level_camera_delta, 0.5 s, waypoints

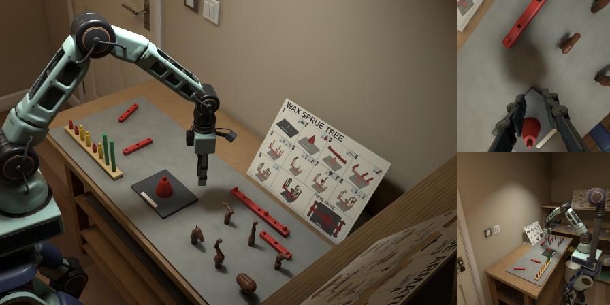R -4 1035 1147, 0 100 -1, 13 -1 -99, 31. Base. Camera 1164, 5 63 77, 100 -8 0

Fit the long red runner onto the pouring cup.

R603521478500568499508 B500500500
